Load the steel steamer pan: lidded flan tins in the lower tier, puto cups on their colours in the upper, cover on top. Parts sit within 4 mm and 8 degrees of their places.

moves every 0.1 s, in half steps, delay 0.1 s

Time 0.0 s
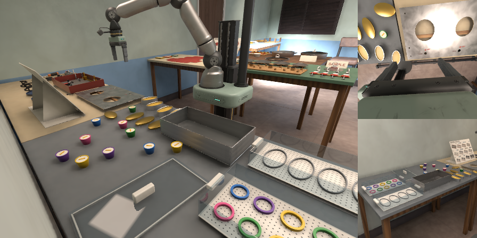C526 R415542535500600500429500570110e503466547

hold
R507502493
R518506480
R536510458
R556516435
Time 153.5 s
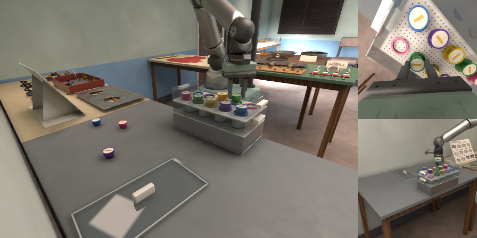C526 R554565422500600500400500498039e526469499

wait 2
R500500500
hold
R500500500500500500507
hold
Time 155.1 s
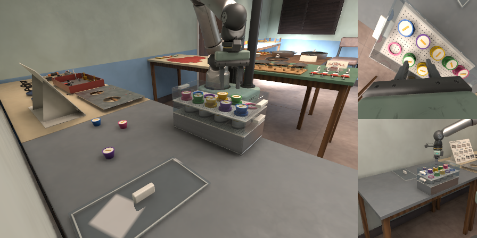C526 R544553419500600496400500505046e526466504

R378496462488524502500
R376500462486524503500
R376502464486524503500
R378502464487524505500
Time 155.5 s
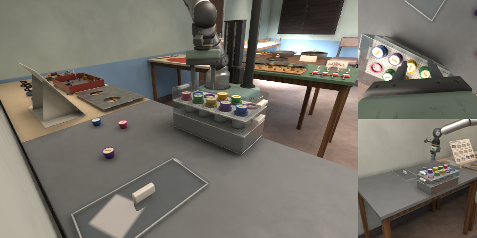C526 R517552410497599486403500523054e519469506

R376504464487524505500
R376502464489524504500e458534484
R376502464489524506500e459538480
R376504464487522507500
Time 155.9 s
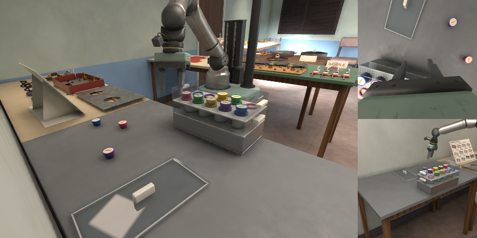C526 R489552402491597479409501540054e510476503

R378504464487522507500
R376510464489524508500
R380522464489524508500
R385538467489522508500
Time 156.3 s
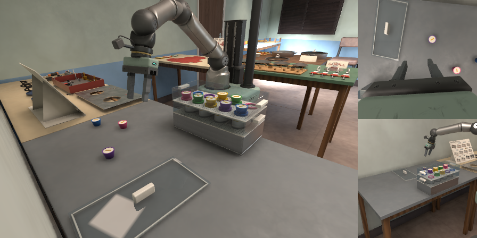C526 R465554395483595474416500554054e503486496

R396560471489520508500
R411580474491518508500
R432598477493514507500e473576467
R452610483495508505500
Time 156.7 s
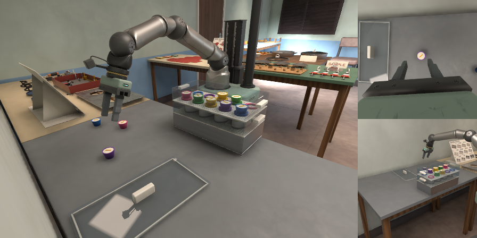C526 R440569388473592470426500568054e497502486

R474604491496504503500
R491590496
R500562498
R500538500
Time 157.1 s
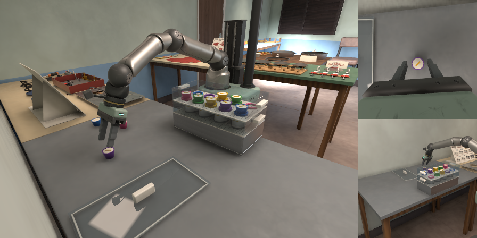C526 R434591386471591470428500570054e492515482

R502516500
hold
hold
hold
R500512500500502500500
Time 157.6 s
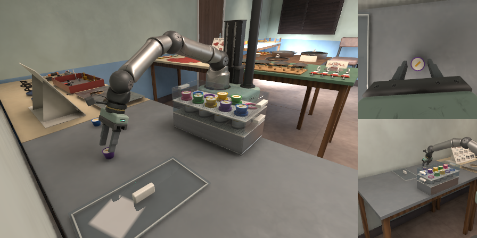C526 R434594386470591469428500570054e492516482

R500524500
R500528500
R500520500
R500510500
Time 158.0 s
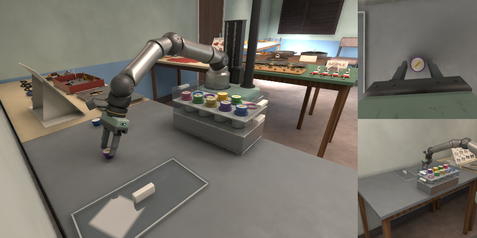C526 R434598386470591470429500570054e492518481

hold
hold
R500500500500500500483
hold
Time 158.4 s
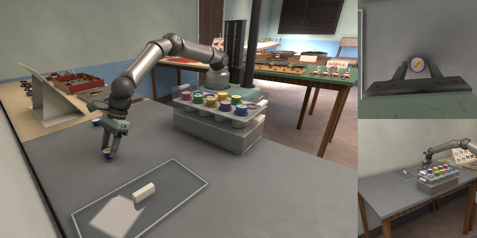C526 R434599386470591470429500570054e492519481

hold
hold
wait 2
R500484500
R500462500
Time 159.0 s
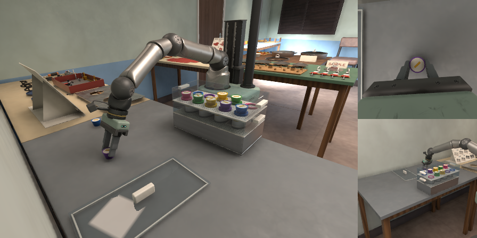C526 R434599386470590470429500570040e492519481

R505430503
R509404506
R523390514e512434528
R537392521
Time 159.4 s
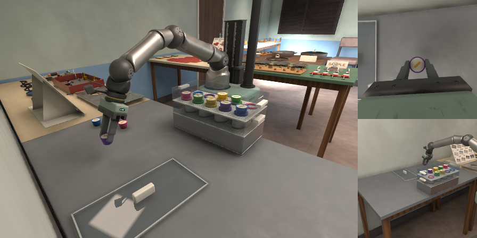C526 R436582387470590470429500570040e494511483

R553400530
R569412539
R583430546
R591444553
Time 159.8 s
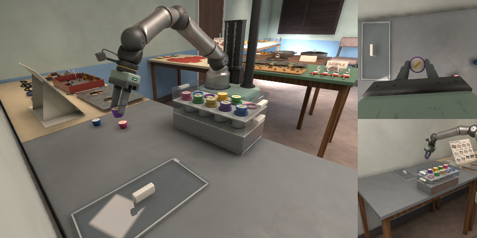C526 R449561395470590469429500570040e500491493

R597460555
R602472559502498500500e559428559
R604480558e561436557
R604484558
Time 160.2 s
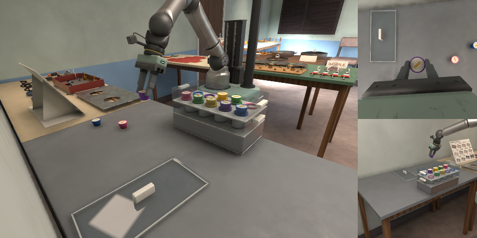C526 R471552408470590470428500570040e513473506

R604486558500500498500
R604486560
R606486560
R606488558
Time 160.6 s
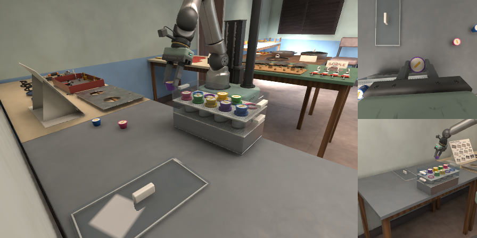C526 R494549421470590469428500570040e530460518

R604492558
R604500560
R604514556500498500500
R594530552
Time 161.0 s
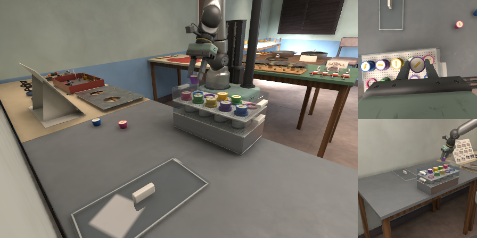C526 R514548433470590469428500570040e550454530

R571550538
R544560524
R519550510
R507532503
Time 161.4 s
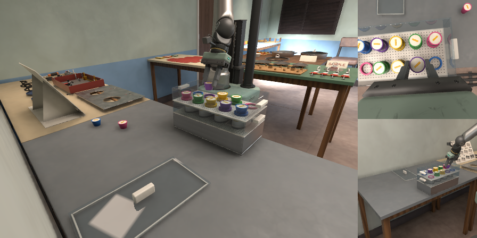C526 R530558442470590469428500569040e559453534

R500516500
hold
hold
hold
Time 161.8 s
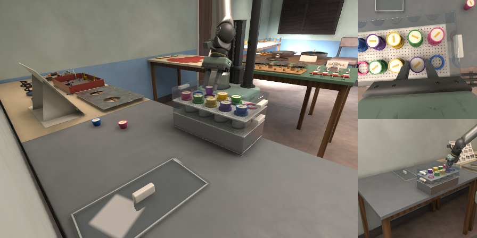C526 R530562442470590469428500569040e556453532

R500506498
R502512498
R500516500
R500516502
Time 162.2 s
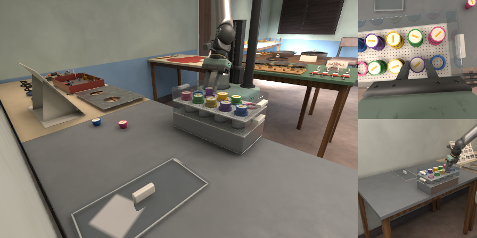C526 R530563442470590469428500569040e554453530

R500512500
R500508500
hold
hold
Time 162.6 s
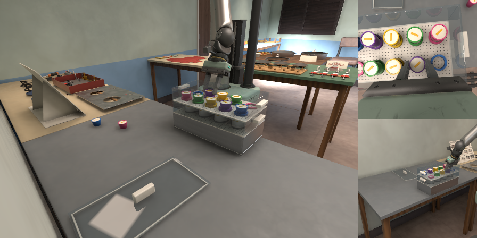C526 R531566442470590469428500569040e552454529

hold
R500500498500500500507
hold
R500500500
hold
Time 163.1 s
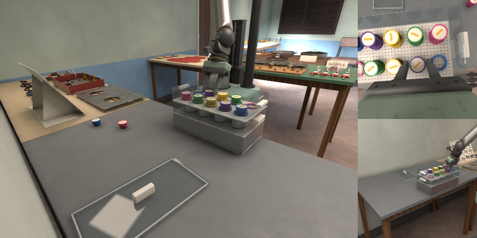C526 R530566442470590469428500569047e552454529

hold
hold
R500484500
R496464501
R476440501502498498500
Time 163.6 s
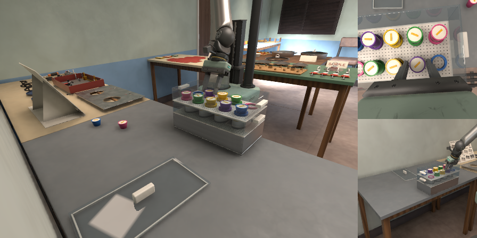C526 R530566442470590469428500569047e553453530

R449428500504496497500
R420442500505494495500
R398466499507492493500
R384488500509492492500
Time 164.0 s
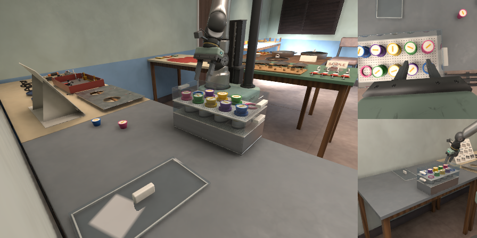C526 R523552442472591470427500568047e559453535

R382502502509490494508
R382510502509490494500e407516476
R384512500507492494500e402522480
R382512502507492496500e402526481
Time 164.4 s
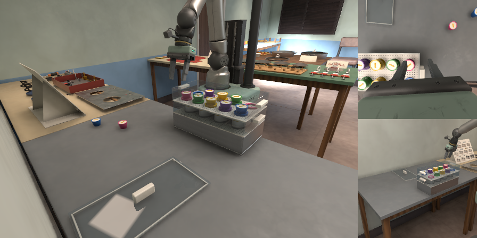C526 R494551442481595475422500562055e542455529

R384512502509492496500
R384516502509492494500
R386522501507492494500
R388532501507492496500
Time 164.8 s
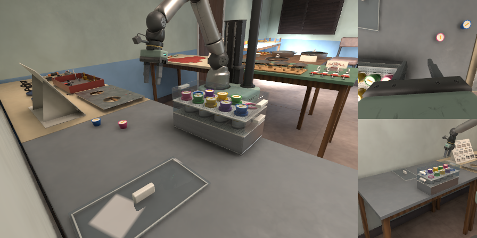C526 R468554442487597480418500557055e520462525

R392546500507492496500
R404564499507492496500
R416578501505494497500
R436594499504496499500
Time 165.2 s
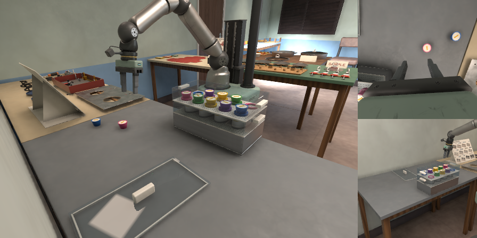C526 R444564442491599485414500552055e501476519

R455604501504498499500
R475596499502498500500
R489580498
R498554500e483526495
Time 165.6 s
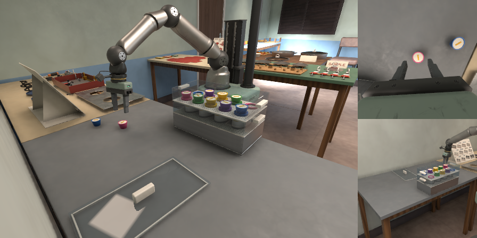C526 R433585442494599488413500549055e489490513

R500534500
R500516500
hold
hold
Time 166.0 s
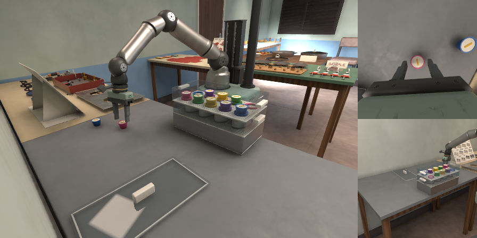C526 R433594442493599488413500549055e486494512

R500510500
R500524500
R500526500
R500520500
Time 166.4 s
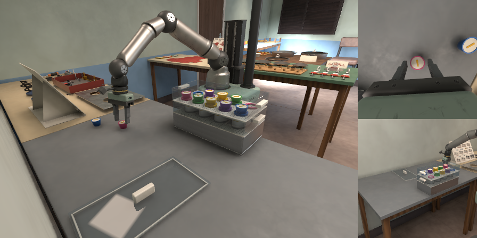C526 R433597442493599488413500549055e486495512

hold
R500504500
hold
hold
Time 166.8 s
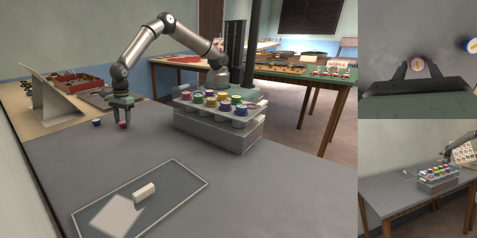C526 R433599442493599488413500549055e485496511

R500500502500500500483
hold
R500498500
hold
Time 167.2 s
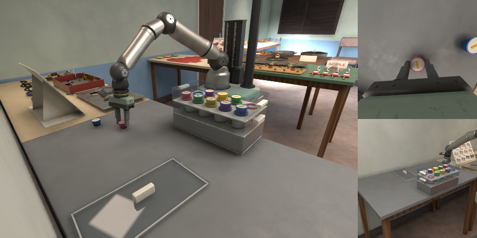C526 R433600442493599488413500549040e485496511

hold
hold
R500482500
R500456500
R504422499
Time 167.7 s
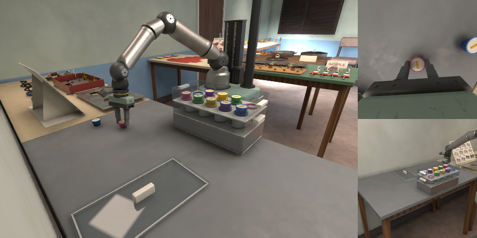C526 R433598442493599488413500549040e485495511

R510394498
R525380493500496500500
R541380490500494500500
R564392483500492500500e548446517
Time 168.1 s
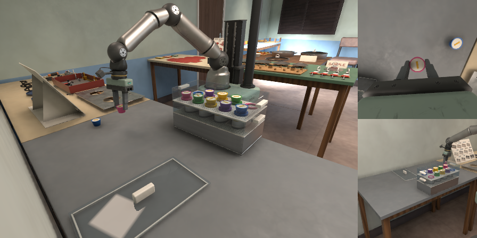C526 R434580442493599488413500549040e492485515

R581408479502490500500
R599428475502490500500
R613446473500488498500
R621464471500486498500
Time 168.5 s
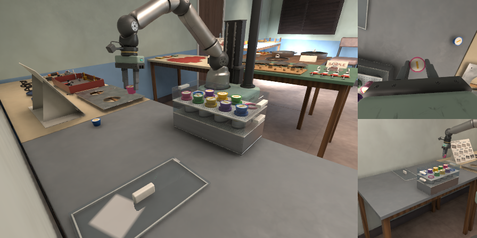C526 R453555437493599488409499542040e505473517

R622478469500486500500
R626486468500484500500
R625490470500484498500
R625492470500486498500e540482496
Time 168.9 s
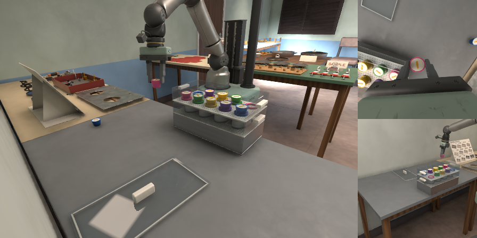C526 R481549431495599486405499532040e518465518

R626492468500486500500e538486494
R624490468500486500500
R624490468500486500500
R625490470500484498500
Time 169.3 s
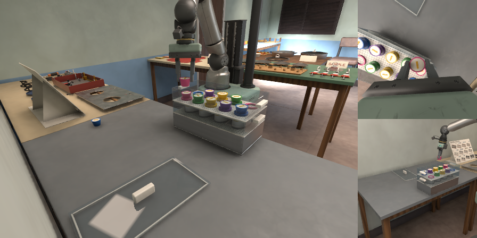C526 R505548425496599486403500522040e528461517

R626492470500484498500
R626496468500486500500
R626504468500486500500
R623516471500486498500
